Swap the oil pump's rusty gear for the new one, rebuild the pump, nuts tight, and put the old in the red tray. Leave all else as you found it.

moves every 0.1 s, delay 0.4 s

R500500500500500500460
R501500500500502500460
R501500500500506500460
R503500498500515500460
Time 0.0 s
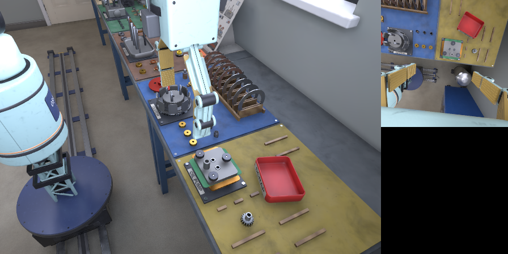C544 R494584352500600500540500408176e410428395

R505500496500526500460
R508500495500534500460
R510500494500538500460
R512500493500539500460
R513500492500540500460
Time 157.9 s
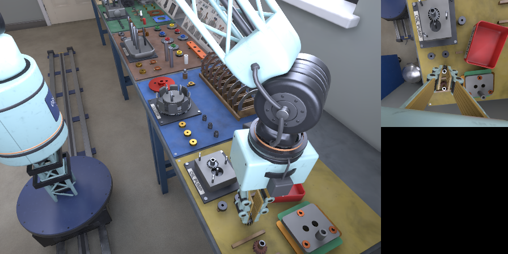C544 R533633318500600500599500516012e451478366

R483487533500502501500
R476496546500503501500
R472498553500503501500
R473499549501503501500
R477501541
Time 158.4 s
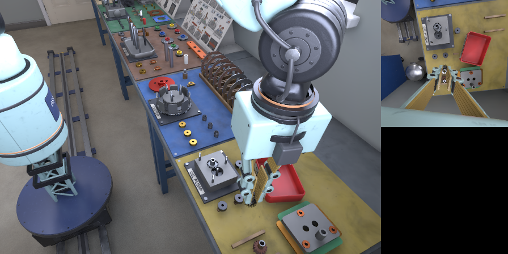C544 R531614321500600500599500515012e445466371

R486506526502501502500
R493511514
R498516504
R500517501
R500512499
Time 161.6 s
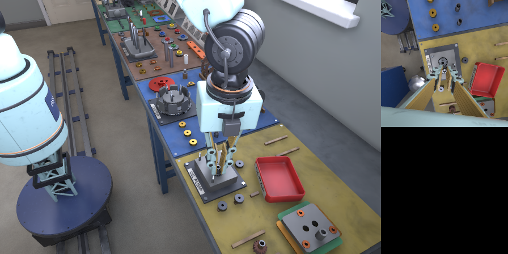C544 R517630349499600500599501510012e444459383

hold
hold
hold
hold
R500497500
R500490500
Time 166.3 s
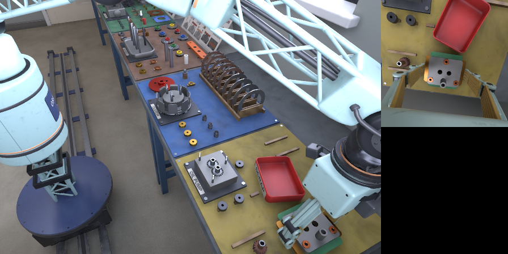C544 R569641312500600500591500541127e470517363

R500491500
R500481500
R500470500
R500459500
R500456500
R499460500500501500500
R498469501500503500500
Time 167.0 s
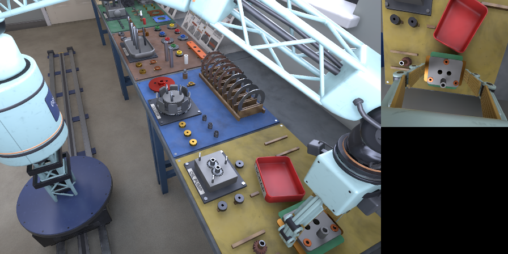C544 R569637312500600500591500541127e470515364

R494481504500506500500
R491488507500510500500
R485494511500514500500
R481497515500517501500
R477496517500518501500
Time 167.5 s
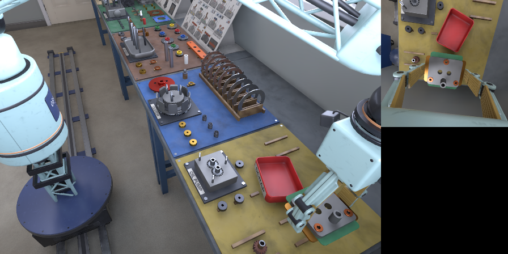C544 R568620312500600500592500538127e467506365

R477496518500519501500
R476497518501519501500
R476497518501518501500
R475497518501518502500
R475497518501519502500
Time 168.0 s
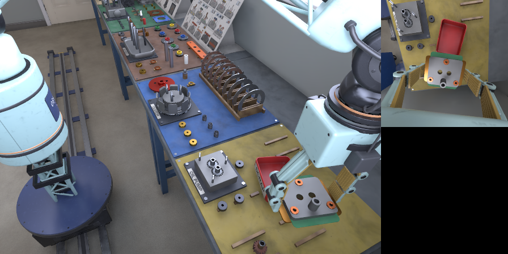C544 R559618319501600499599499511127e462491369

R476498518501519501500
R476497517501518501500
R476497517501518501500
R475497518501518502500
R476498518501519502500
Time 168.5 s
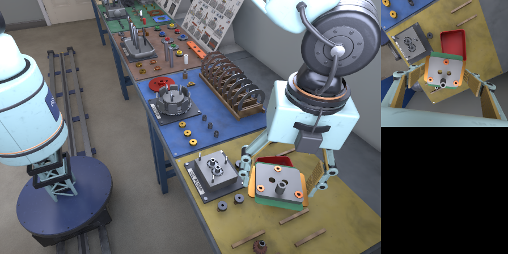C544 R547618328501600499597499477127e455477374

R476497518501519501500
R476497518501518501500
R475497518501518501500
R476497518501518501500
R476498518501518502500
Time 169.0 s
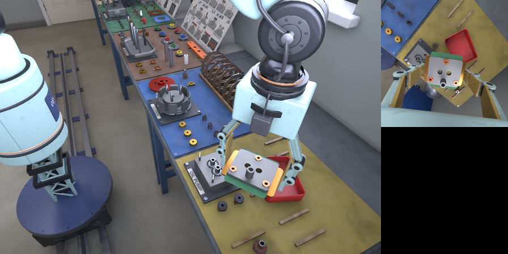C544 R535618337501600499584499445127e448466379

R478498517501518502500
R479498516501518502500
R483498512500516501500
R487498509500513501500
R493504505501508501500
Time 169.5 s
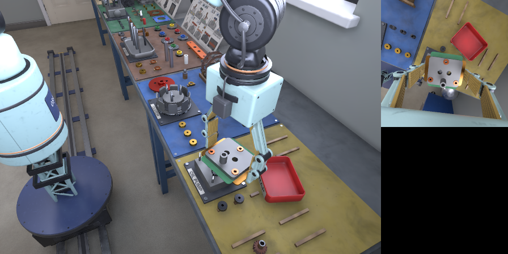C544 R522618347501600500561499421127e442456384

R497509503501504501500
R499512500
R499511500
R500507500
R500504500
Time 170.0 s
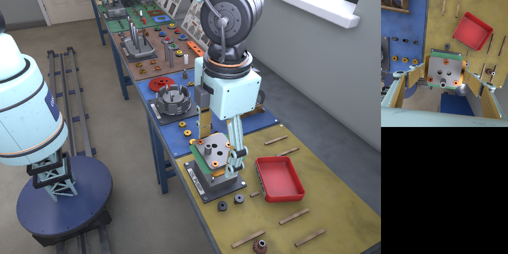C544 R515619352500600500542500409127e439452387

R500501500
hold
hold
hold
R500499500
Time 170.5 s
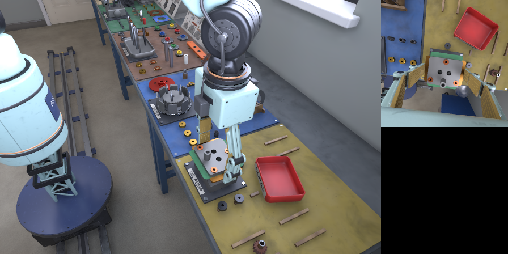C544 R515625352500600500541500409127e441455386

R500501500
R501503500
R501503500
R500503501
R499503501
R499504500
R500504500
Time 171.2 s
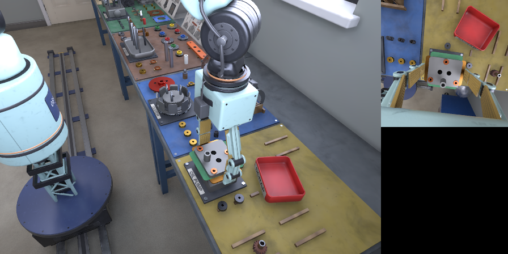C544 R516626352500600500541500409127e442456385

R500504500
R500503500
R500503500
R500503500
R500504500
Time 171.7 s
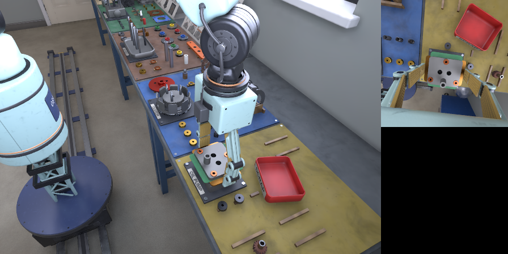C544 R516629352500600500541500409127e443457385

R500504500
R500503500
R499503500
R499502500
hold
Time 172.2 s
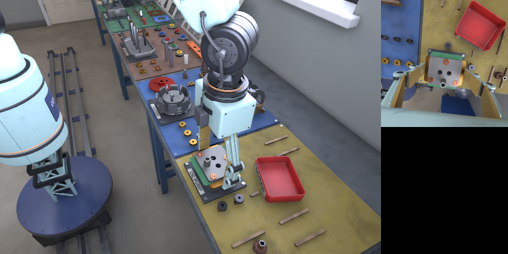C544 R516632352500600500541500409127e445459384

hold
R500499500500500500500
hold
R500501500500500500517
hold
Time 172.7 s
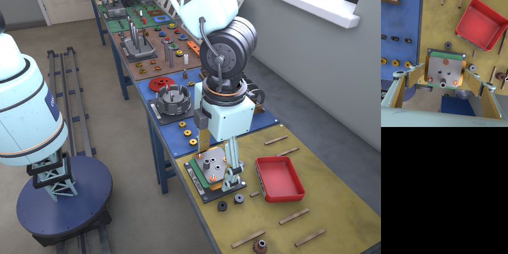C544 R515634352500600500541500409127e445460384

hold
hold
hold
hold
R500496501
R500490501
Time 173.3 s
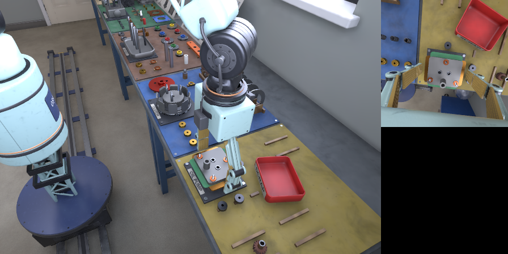C544 R516634352500600500541500409144e445460384

R500479500
R500467499
R501464500500500500460
R502472502500500500460
R509485504500500500460
R517494507500500501460
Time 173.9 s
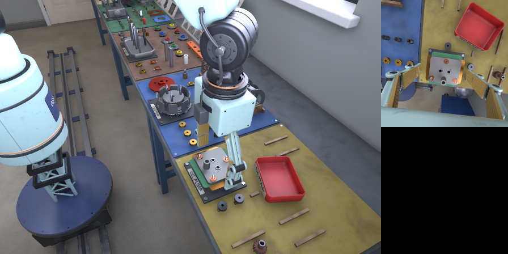C544 R516628352500600500541500409144e444458385

R526499511500500501460
R532501514500500501460
R532504515500500500460
R529509513500500499460
R521519510
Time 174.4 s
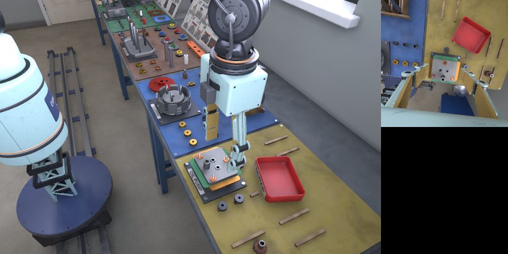C544 R520618354500600500541500409097e440452388

R512529505
R505533502
R502529501
R500519500
R500509500
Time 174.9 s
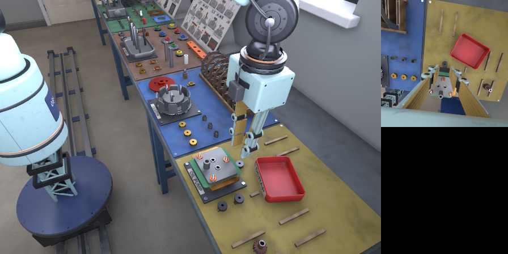C544 R534623360499600499541500409035e450461392

R500503500
hold
hold
hold
R499503500
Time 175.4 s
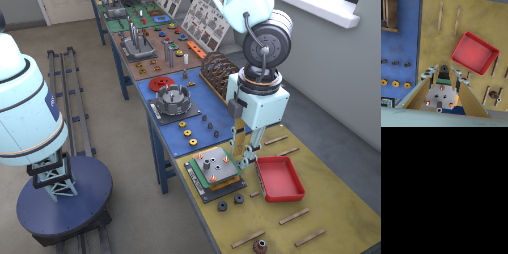C544 R535634360500600500541500409035e455468390

R499506499
R499509499
R500510500
R500509500
R500507500
hold
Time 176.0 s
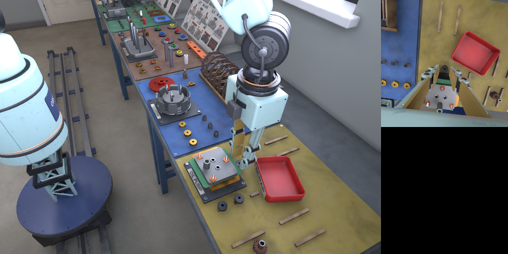C544 R535635360500600500541500409035e455468390

hold
hold
R500500500500500500485
hold
hold
